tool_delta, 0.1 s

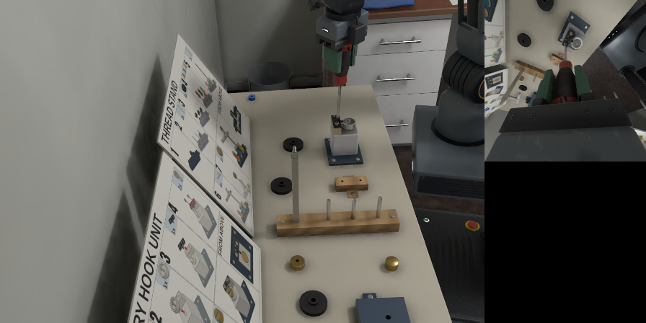R 161 553 984, -2 100 -1, 78 2 63, 32. Base. Camera 807, -5 63 77, 100 8 0

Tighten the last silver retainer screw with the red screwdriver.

R500500501499500510490 B500500500
